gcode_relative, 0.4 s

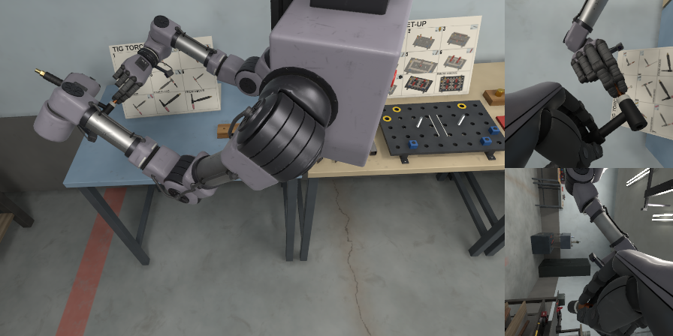R 627 -13 1209, 52 72 -46, -60 69 40, 5, tips 15 36 125, 21 55 126, 5 57 125, -12 41 57, -27 38 52. L 683 42 1245, 71 -37 -60, 16 91 -38, 14, tips 16 -30 124, 22 -60 125, 5 -60 125, -12 -59 121, -30 -55 109. Base. Camera -70 531 1803, 29 -56 -78, -92 -38 -7

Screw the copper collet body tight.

T1 G91 G1 X0.8 Y0.7 Z1.5 A10.1 B45.6 C-10.6 S0.0
T1 M100 (thumb) 1.0 2.5 -1.0
T1 M100 (index) -1.0 -1.6 -0.4
T1 M100 (middle) 0.0 -0.9 -0.7
T1 M100 (ring) -0.1 1.1 -0.5
T1 M100 (little) -0.2 1.0 -0.9
T2 G91 G1 X0.0 Y0.0 Z0.0 A0.0 B0.0 C0.0 S0.0
T2 M100 (ring) 0.1 -1.2 0.2
